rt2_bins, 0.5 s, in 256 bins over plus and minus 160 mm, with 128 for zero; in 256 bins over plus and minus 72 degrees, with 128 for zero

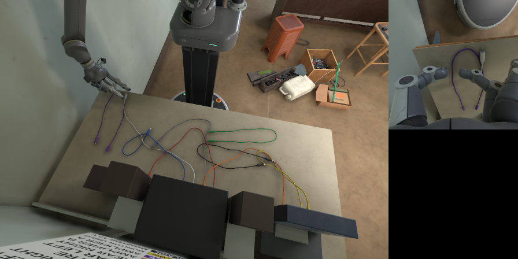R 303 -458 39, 11 18 -98, 11 98 19, 22, tips 0 -23 158, 30 125 157, 0 22 160, -30 124 157. Base. Camera 817 158 863, -42 -10 -90, -22 98 0

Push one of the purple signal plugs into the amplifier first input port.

0 128 128 148 128 128 128 219 128 128 128 128 128 128 128 128 128 128 128 128 128 128 128
